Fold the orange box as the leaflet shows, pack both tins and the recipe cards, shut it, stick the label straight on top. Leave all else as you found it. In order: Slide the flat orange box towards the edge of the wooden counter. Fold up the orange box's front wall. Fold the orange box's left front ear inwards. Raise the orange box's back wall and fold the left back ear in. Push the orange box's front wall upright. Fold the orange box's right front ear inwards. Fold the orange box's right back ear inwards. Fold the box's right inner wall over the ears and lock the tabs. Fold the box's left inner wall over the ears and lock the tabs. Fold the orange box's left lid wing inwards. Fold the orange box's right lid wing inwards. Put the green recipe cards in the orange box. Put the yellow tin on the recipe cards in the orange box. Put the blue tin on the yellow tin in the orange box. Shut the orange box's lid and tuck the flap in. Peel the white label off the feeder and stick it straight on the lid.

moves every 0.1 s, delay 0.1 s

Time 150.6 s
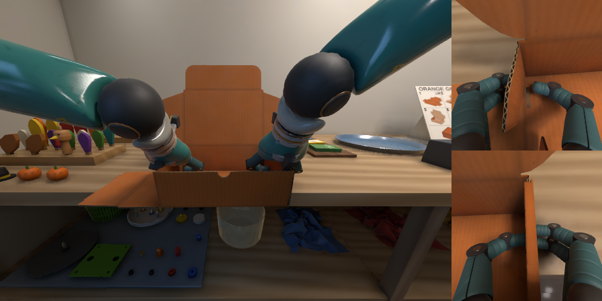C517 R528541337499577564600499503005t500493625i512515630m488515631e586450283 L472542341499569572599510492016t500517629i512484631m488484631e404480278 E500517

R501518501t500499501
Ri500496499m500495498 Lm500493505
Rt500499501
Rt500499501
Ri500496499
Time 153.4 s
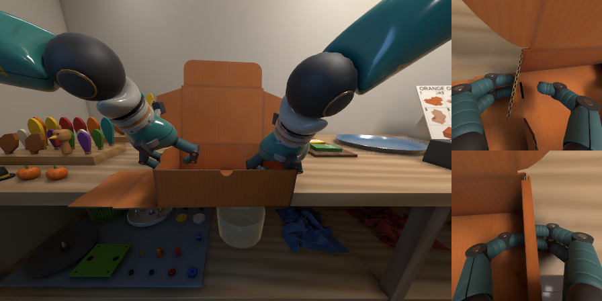C517 R528541336498578563600500504005t500491627i512513630m488513630e587450283 L473535334526578557597479484035t500525629i512474630m488472632e392473270 E500517

L508499496494504492500t500505500i500497501m500500498
R504515501 L509500496495504494500t500505500i500497501m500498498
L509500497495503495500m500496499
L510501499496503495500
L511501500497503496500e503498502
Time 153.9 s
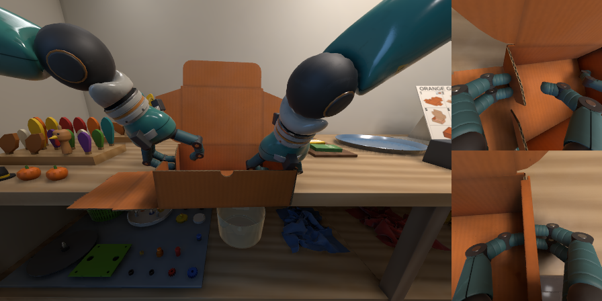C517 R528542336498578563600500504005t500491627i512513630m488513630e587450283 L478533331539578548592466481043t500530629i512469631m488471630e391473269 E500517

L511500501498502497500
L513499503498502497500i500502499
L515501505i500503499
L516501509
L517503513501498503500m500501501
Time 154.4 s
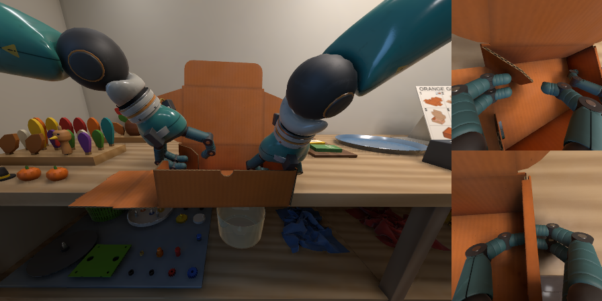C517 R529542336498578563600500504005t500491627i512513630m488513630e587451282 L485533333544578545590462479043t500530629i512471630m488470630e396473272 E500517

L517505515502497506500
L513505514503497506500
L507504511503497504500
L503504506502498502500
Li500500501
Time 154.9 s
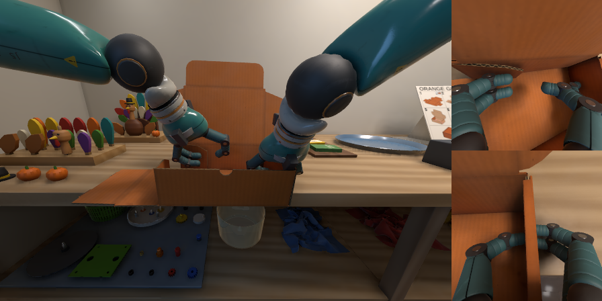C517 R529542336499578563600499503005t500491627i512514630m488513630e586451283 L491534338535579551594470482041t500530629i512472630m488471631e404474278 E500517

hold
L500502502
Li500499502
hold
L499502502
L496500499498501498500i500499501
